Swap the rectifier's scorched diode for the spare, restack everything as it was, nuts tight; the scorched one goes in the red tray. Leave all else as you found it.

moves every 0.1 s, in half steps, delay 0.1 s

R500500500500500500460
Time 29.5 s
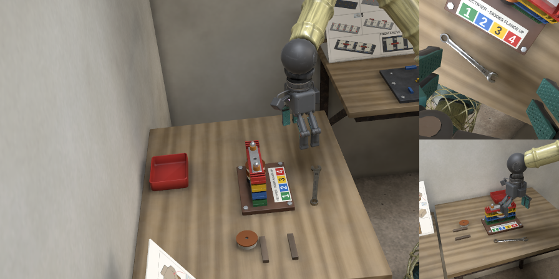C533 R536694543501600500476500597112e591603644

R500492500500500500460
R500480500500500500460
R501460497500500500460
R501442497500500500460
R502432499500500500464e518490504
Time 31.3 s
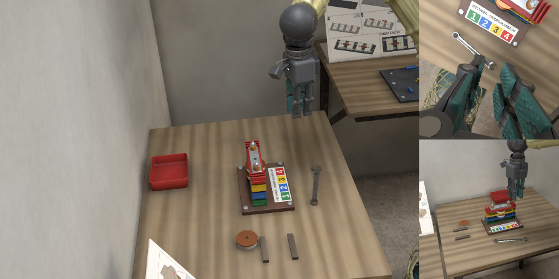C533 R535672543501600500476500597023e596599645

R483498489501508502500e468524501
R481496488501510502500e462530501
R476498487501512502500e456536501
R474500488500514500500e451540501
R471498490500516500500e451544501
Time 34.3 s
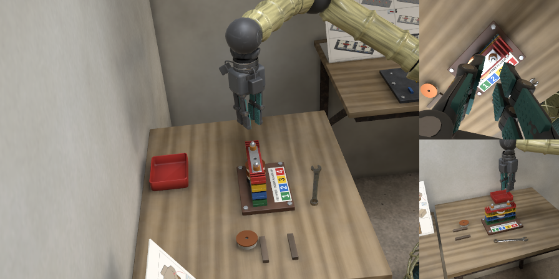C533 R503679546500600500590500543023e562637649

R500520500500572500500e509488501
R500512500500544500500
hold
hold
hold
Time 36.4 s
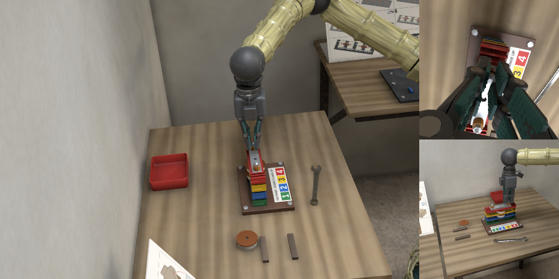C533 R504698547500600500600500494009e562639652

hold
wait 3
R499502498500462500500
R499504498500424500500e490524508
R499504498500416500500
R499504498498420501500e490526508
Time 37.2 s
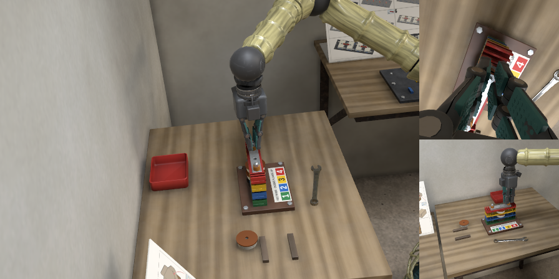C533 R504698547500600501598500521010e561641652

R499504498498424501500
R499502498500424500500e491524503
R499502498501424502500
R499502498501422502500e491522503
R499502498500408500500
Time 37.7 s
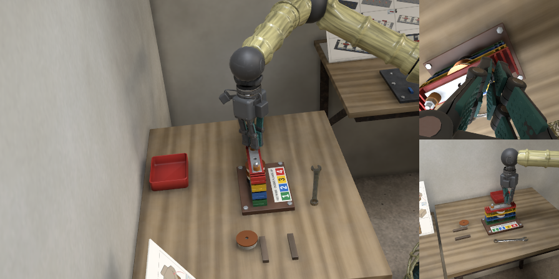C533 R504698547500600500561500579007e559647654

R499502498501392502500e488526502
R499502498501388502500e488528502
R499502498501392502500e488528502
R499502498501394502500
R499502498500394500500e490526502
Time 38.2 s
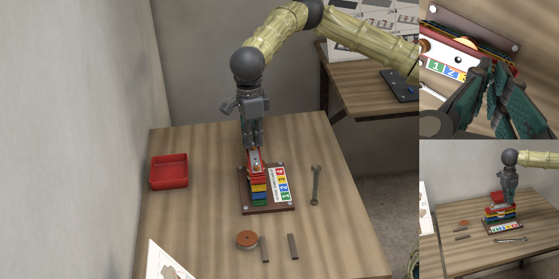C533 R504698547500600500473500596007e556653654

R499502498500394500500
R499502498501394502500e491522499
R499502498501394502500e491522499
R499502498501394502500e491524499
R499502498501394502500
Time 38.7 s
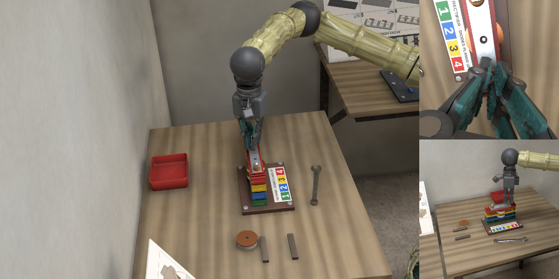C533 R504698547500600500405500530007e554659655

R499502498501394502500e491522499
R499502498501394502500
R499502498500394500500e493518498
R499502498501394502500e493520498
R500500500501396502500e493520498
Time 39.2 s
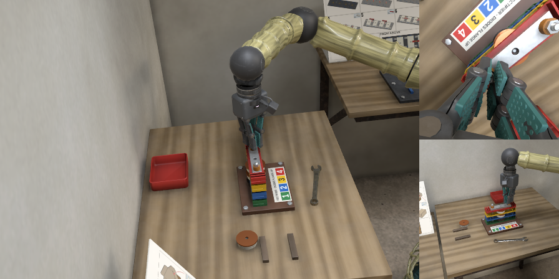C533 R504698547500600500423500437007e552664654

R500500500501396502500e493520498
R500500500501396502500
R500500500501394502500e495514498
R500500500501394502500e492520496
R500500500501396502500
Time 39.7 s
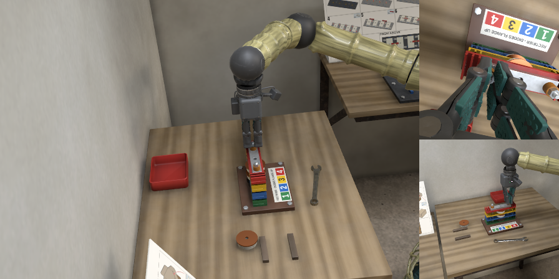C533 R504698547500600500511500401007e551669654

R500500500501396502500e494516496
R500500500501400502500
R500500500500436500500
R500500500502476499500
hold
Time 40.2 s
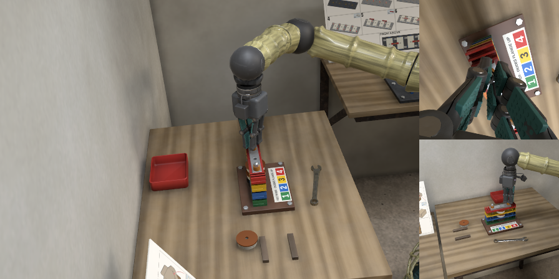C533 R504698547500600499583500444007e550672654

R500500500500500500500
R500500500500500500512
hold
hold
hold
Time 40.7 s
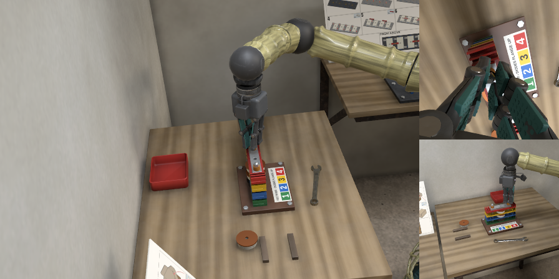C533 R504698547500600500584500445017e550672653

R501500497500504500500e497506499
R501500497500538500500e501500502
R502500499500578500500e503492503
R502498499500598500500
R500498500500602500500e505484502
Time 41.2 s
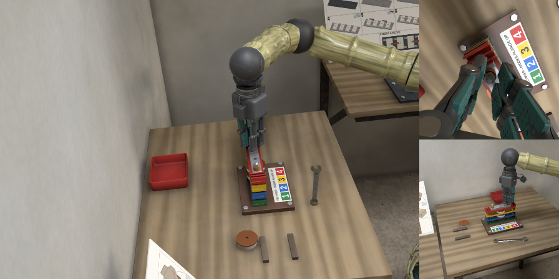C533 R504698547500600500564500423019e550672654

R499500498500604500500
R500500500498604501500e505486502
R502498499498604501500
R502500499499606498500e504486500
R499498498499606498500
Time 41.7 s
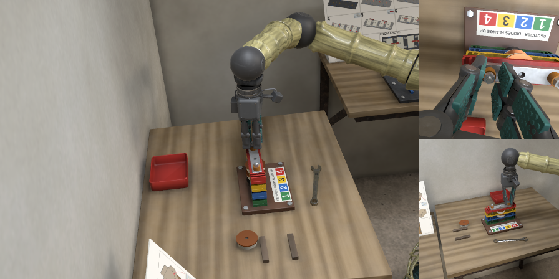C533 R504698547500600500473500404019e551667654

R499500498500604500500e504486499
R502498499500604500500
R502498499500606500500e507482502
R500498500500606500500
R500500500497604499500e507484502
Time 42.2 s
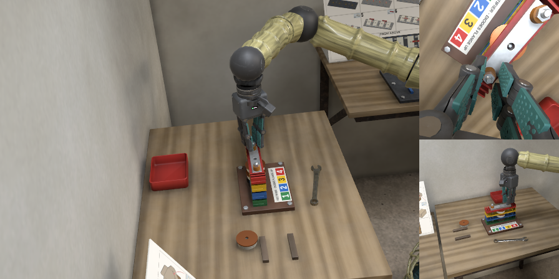C533 R504698547500600500404500471019e553662654

R502498499497604499500
R502500499500604500500e506482500
R501498497500606500500
R499502498499606498500e506484500
R500498500500606500500
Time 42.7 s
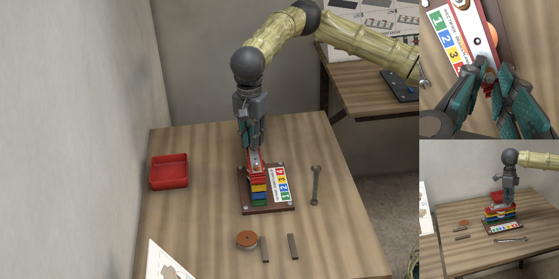C533 R504698547500600500423500564019e555656655

R500500500500604500500e508480499
R502498499500604500500
R502498499497604499500e508480499
R500498500498604501500
R500500500500606500500e509478497
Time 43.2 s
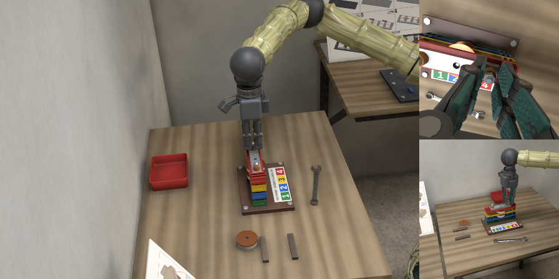C533 R504698547500600500511500599019e557650654

R501500497499606498500
R499500498499604498500e509478495
R500498500500584500500
R502498499500544500500
hold
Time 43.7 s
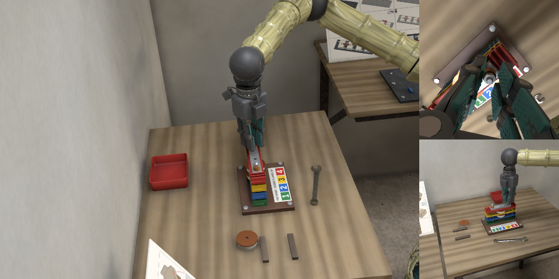C533 R504698547500600500587500550019e560644653

hold
hold
R500500500500500500481
hold
hold
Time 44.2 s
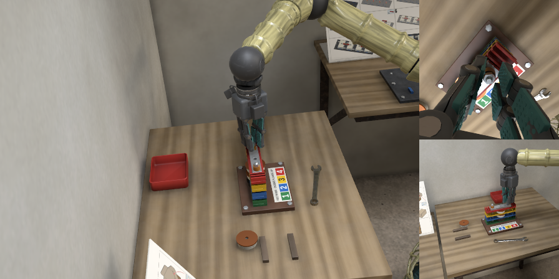C533 R504698547500600500589500545014e560643653

hold
R500498500501480502500
R500498500501438502500e494518507
R500498500500406500500e488530507
R500498500500396500500
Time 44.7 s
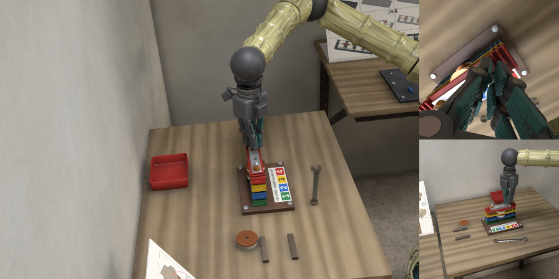C533 R504698547500600500571500570007e560645653

R500498500501396502500e489526504
R499498498501396502500
R500498500500396500500e490526502
R500498500501396502500
R500498500501394502500e490524502
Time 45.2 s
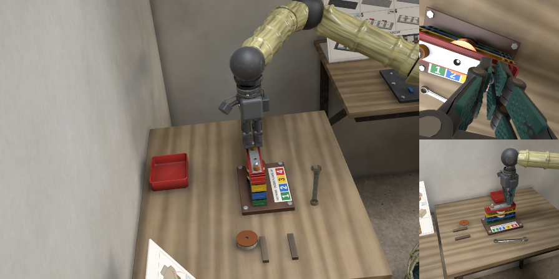C533 R504698547500600500481500598007e557652654

R500498500501394502500
R500498500501396502500e491522499
R500498500501396502500
R500498500503396501500e491520499
R500498500503396501500
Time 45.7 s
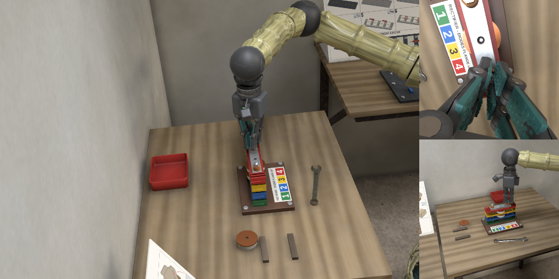C533 R504698547500600499407500538007e555658655

R500498500501394502500e490522497
R500498500500394500500
R500498500500396500500e493518498
R500498500501396502500
R500498500501396502500e493518498
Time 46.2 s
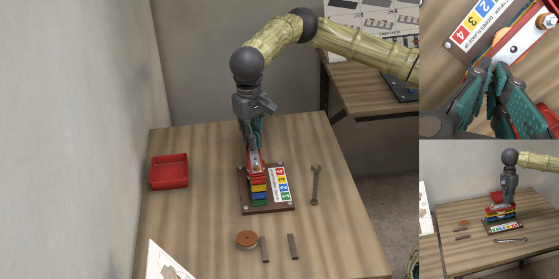C533 R504698547500600500418500443007e552663655

R500498500501396502500
R500500500501394502500e496516500
R500500500501396502500e492522496
R500500500501396502500
R500500500501396502500e495514498
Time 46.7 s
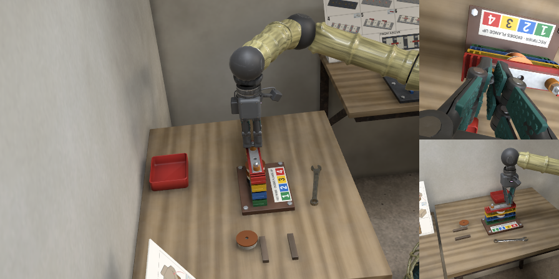C533 R504698547500600500502500400007e551668654

R500500500501396502500
R500500500501398502500e495516498
R500500500501404502500
R500500500501438502500
R500500500500476500500e497506499
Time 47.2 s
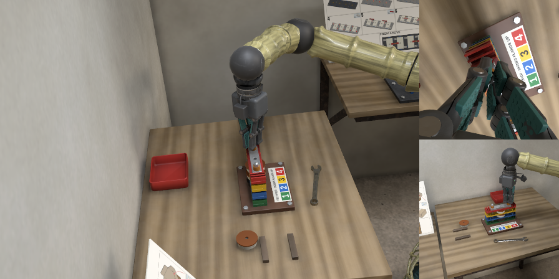C533 R504698547500600500581500441006e550672654

hold
hold
R500500500501500502512
hold
hold
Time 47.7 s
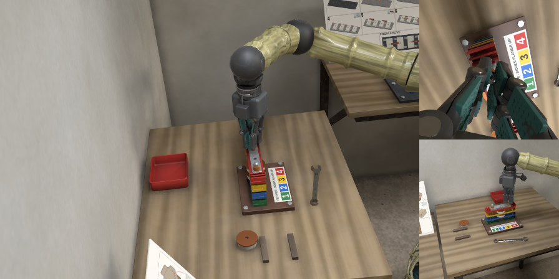C533 R504698547499600500584500446014e549673654

hold
R501500497500506500500
R501498497499538498500
R502498499499576498500e501492497
R502498499500598500500
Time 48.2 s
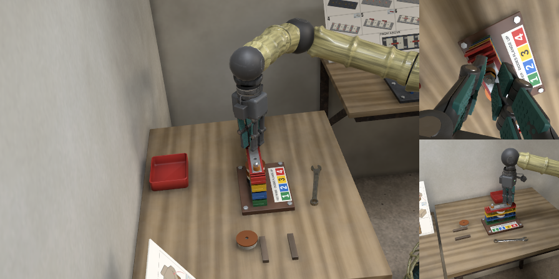C533 R504698547500600500571500430019e550672654

R502500499500604500500e505484502
R502498499500604500500
R499500498499604498500e505486502
R500500500499606498500
R500500500500604500500e505486502
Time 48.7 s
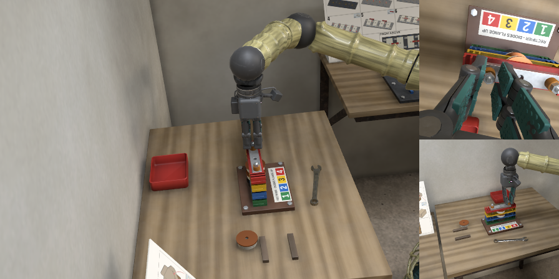C533 R504698547500600500482500402019e551668654

R502496499500604500500
R501498497498606501500e505488502
R499500498500606500500
R500500500500604500500e507482502
R502498499500604500500
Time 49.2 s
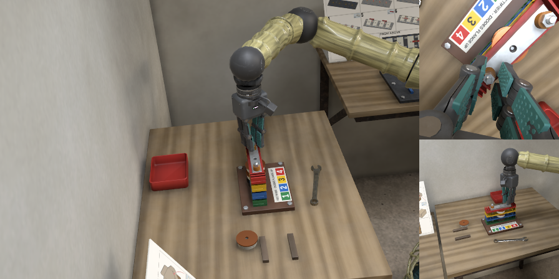C533 R504698547500600500408500462019e552663654

R502498499498604501500e507482502
R500498500497604499500
R500502500499604498500e506484500
R499498498500606500500
R501500497500606500500e509480501
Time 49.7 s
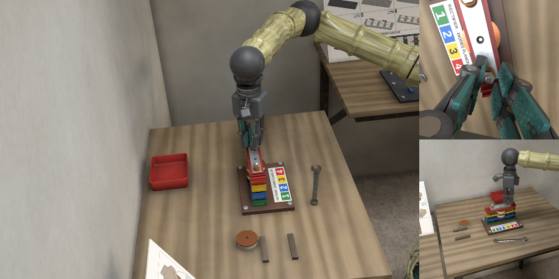C533 R504698547500600500417500556019e555658655

R502498499500604500500e506484500
R500500500499604498500
R500498500497604499500e511476500
R502498499498604501500e509482501
R502500499500606500500
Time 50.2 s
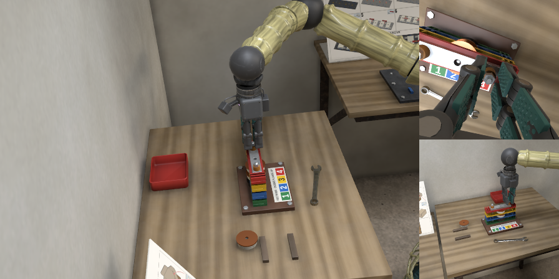C533 R504698547500600500501500600019e557652654

R499498498500606500500e509476495
R499498498500604500500
R500500500497604499500e512476498
R502498499498584501500
R502498499500544500500
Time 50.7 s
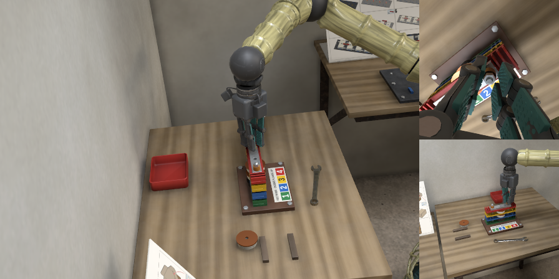C533 R504698547500600500584500555019e560645653

hold
hold
hold
R500498500500500500481
hold
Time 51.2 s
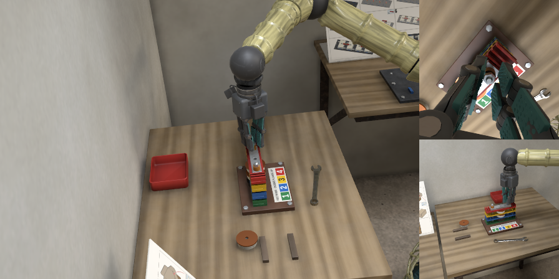C533 R504698547500600500589500545019e561643653

R502500499
hold
R500500500500480500500e494512502
R500500500500438500500
R500500500500406500500e489526504
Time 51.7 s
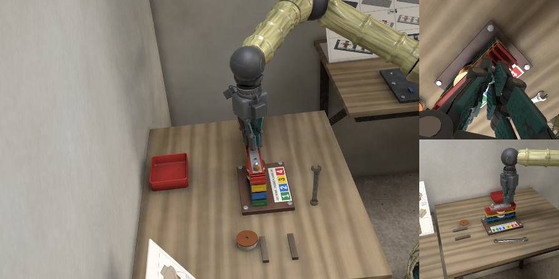C533 R504698547500600500583500556007e560644653

R501500497501396502500e487530505
R501500497501396502500
R500500500500396500500e491524503
R500500500500396500500e488528502
R500500500501394502500e488528502
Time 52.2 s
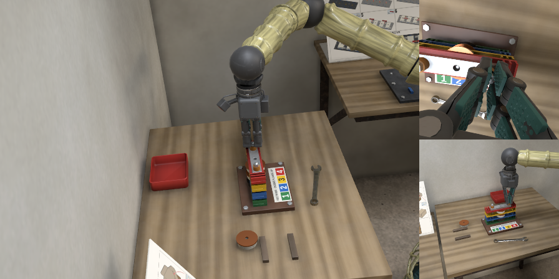C533 R504698547500600500501500600007e557651654

R502500499501394502500
R502500499501396502500e491520499
R502500499501396502500
R500500500503396501500e491522499
R500500500503396501500
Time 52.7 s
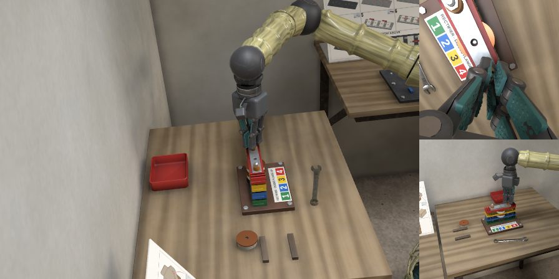C533 R504698547500600500417500555007e555657655

R500500500500394500500e491522499
R500500500500394500500e491524499
R500500500501394502500
R502500499501396502500e493518498
R502500499501396502500
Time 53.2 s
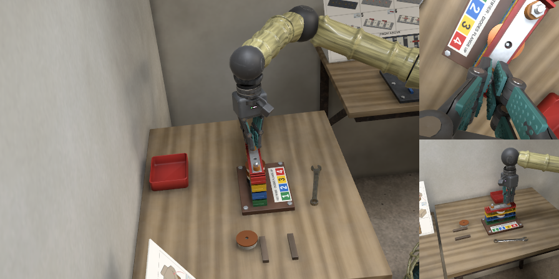C533 R504698547500600500408500460007e553662655

R500500500501396502500e493520498
R500500500503396501500
R500500500503396501500e492520496
R500500500501396502500
R500500500500394500500e493520498
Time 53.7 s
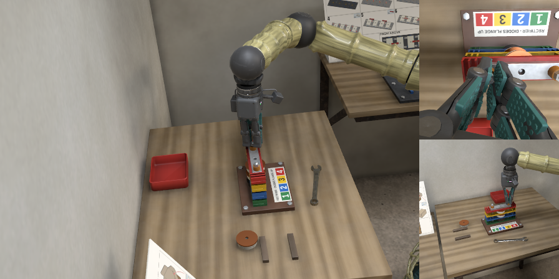C533 R504698547500600500483500402006e551667654

R500500500501394502500
R500500500501396502500e495516498
R500500500501398502500
R500500500501404502500e495514498
R500500500501438502500
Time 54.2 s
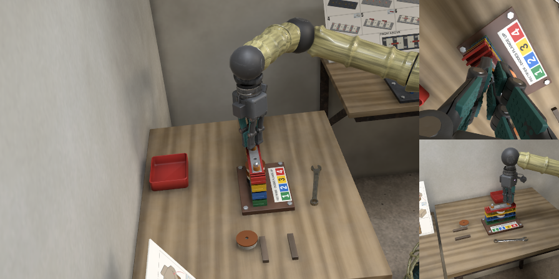C533 R504698547500600499572500431006e550672654

R500500500500476500500
hold
hold
R500500500502502499513
hold
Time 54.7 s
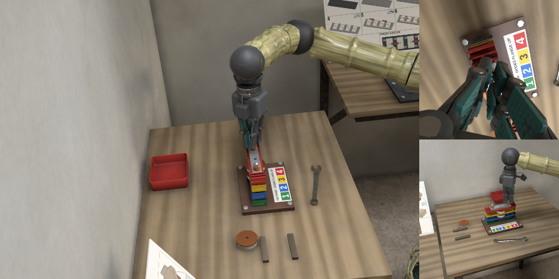C533 R504698547500600499584500446006e549673654

R500500500500500500500
R502500499
R501500497500504500500
R501500497500538500500e499498498
R502500499500578500500
